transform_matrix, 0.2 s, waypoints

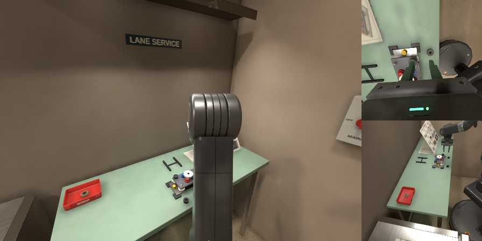R 531 73 94, 1 0 -100, -69 -73 -1, 38. Base. Camera -79 27 606, 90 27 -35, 29 -96 0
matrix: 0.727 -0.686 0.006 0.531 -0.686 -0.727 0.004 0.073 0.002 -0.007 -1.000 0.094; gripper: 0.038
base: 0.000 0.000 0.000

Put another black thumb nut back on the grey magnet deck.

matrix: 0.951 -0.311 0.003 0.517 -0.311 -0.951 0.005 0.050 0.002 -0.006 -1.000 0.082
